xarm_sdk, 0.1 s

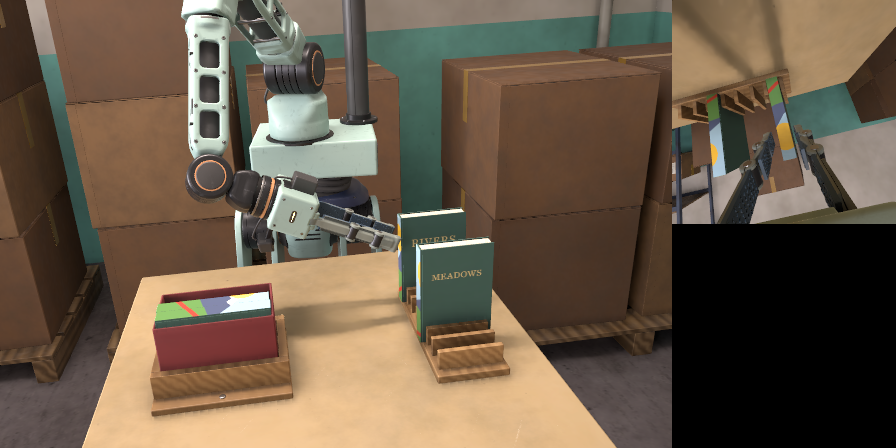R 473 144 131, -10 91 -41, -99 -11 -1, 35. Base. Camera 1363 82 516, -93 -1 -38, 1 100 -6
arm.set_servo_cartesian([473.5, 144.4, 130.7, -179.3, 65.6, -83.1])
arm.set_gripper_position(213)
base.move(0.0, 0.0, 0.0)

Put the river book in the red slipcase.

arm.set_servo_cartesian([471.9, 156.3, 125.7, -179.3, 64.8, -83.1])
base.move(-0.1, 0.0, 0.0)
